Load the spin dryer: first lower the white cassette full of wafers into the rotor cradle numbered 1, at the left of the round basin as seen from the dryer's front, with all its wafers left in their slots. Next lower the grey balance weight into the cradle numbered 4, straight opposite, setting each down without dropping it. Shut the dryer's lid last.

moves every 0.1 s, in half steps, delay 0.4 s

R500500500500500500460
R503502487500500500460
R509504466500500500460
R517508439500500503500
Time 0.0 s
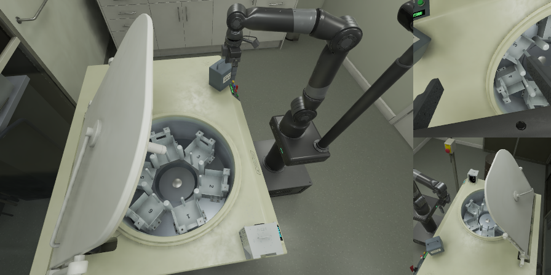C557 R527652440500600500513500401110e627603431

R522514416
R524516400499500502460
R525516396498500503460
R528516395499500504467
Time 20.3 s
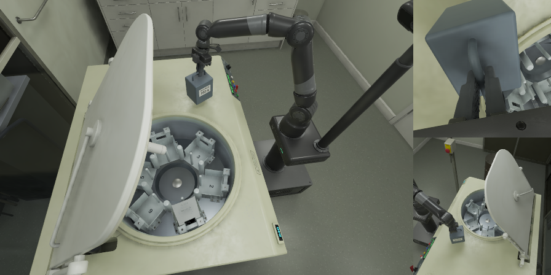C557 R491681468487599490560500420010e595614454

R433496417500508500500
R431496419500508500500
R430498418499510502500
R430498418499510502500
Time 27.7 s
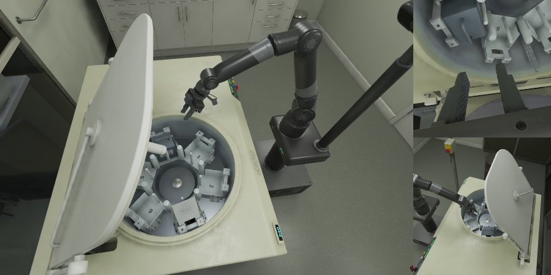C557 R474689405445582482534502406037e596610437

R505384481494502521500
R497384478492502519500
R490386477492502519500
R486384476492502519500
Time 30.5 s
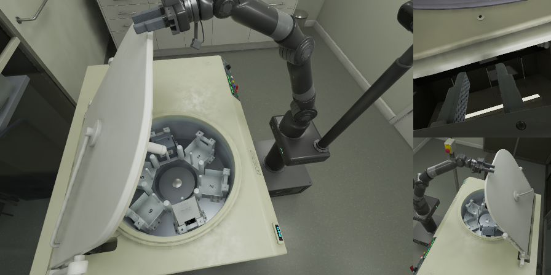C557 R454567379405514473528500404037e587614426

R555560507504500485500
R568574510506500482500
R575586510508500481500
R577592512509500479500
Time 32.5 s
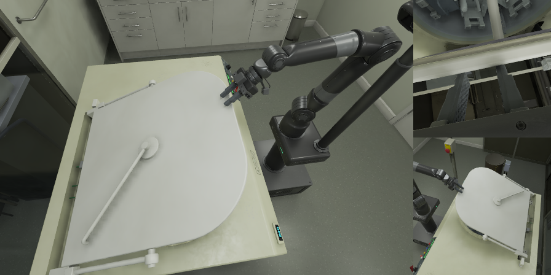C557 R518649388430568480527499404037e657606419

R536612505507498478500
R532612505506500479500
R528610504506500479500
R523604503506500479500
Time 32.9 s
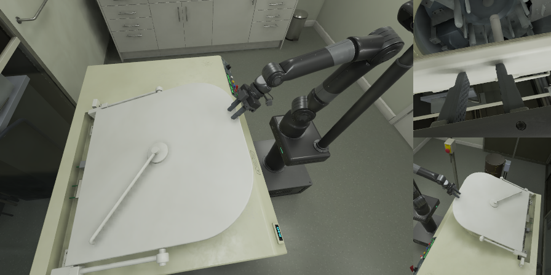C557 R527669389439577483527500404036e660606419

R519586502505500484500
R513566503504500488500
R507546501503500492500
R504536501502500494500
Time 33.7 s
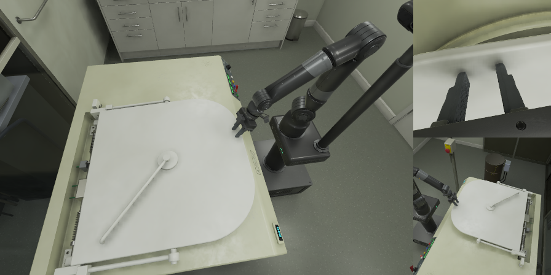C557 R537709391461591489527500404036e643604421

R503514500
R500504500
hold
hold
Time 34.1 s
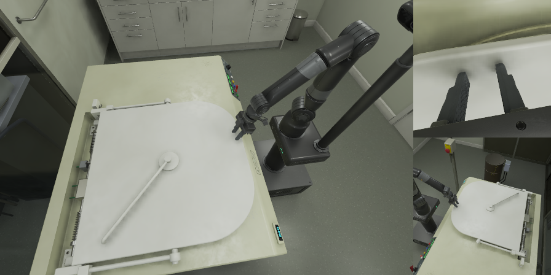C557 R537715391464593490527500404037e637603423

R504480501500500500540
R509456502500500500540e548502481
R514432501500502500540
R518418503500500500540
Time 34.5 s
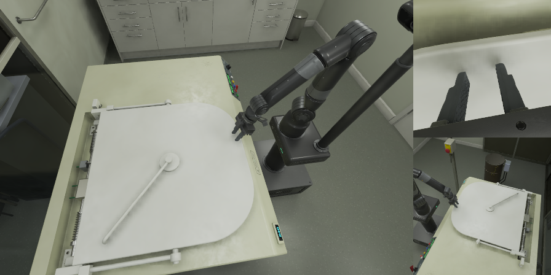C557 R538717391465593490528500404037e635603423

R519414502500500500540
R518420503500500500540
R514438501501500498540
R509458502501500498540
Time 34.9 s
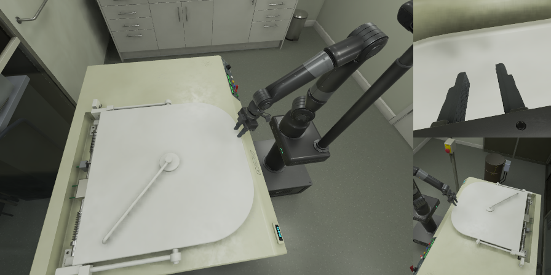C557 R540706391465593490527500404037e644604420

R503480502500500500540
R502494501498500499540
R500500500500500500540
R500500500500500500540
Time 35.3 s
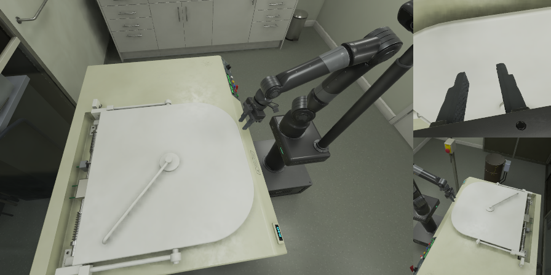C557 R543692391465593490527500404038e657606418

R500500500500500500536
hold
hold
hold
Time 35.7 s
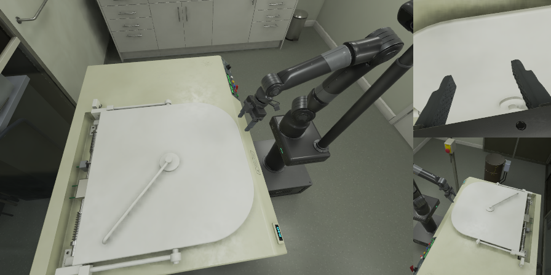C557 R544689392465593490527500404079e659606418

hold
hold
hold
hold
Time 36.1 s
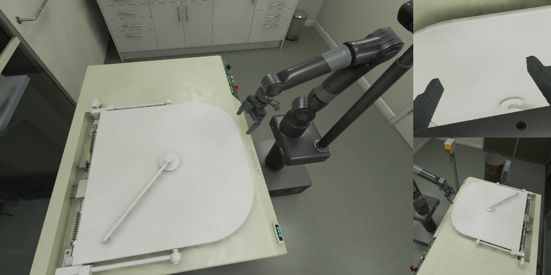C557 R544689392465593490527500404110e658606418

hold
hold
hold
hold
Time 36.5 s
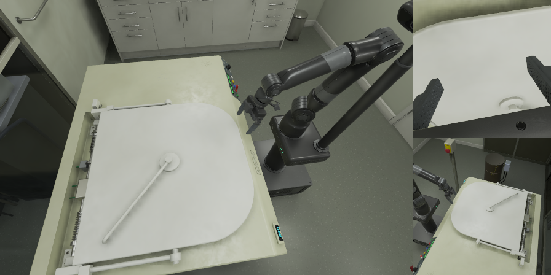C557 R544689392465593490527500404110e658606418

hold
hold
hold
hold
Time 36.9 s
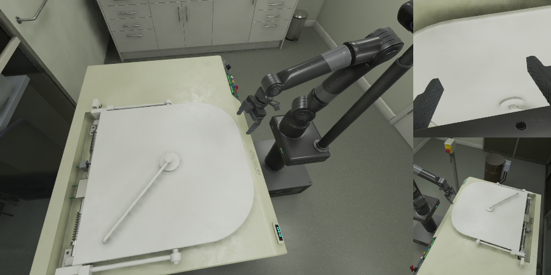C557 R544689392465593490527500404110e658606418

done
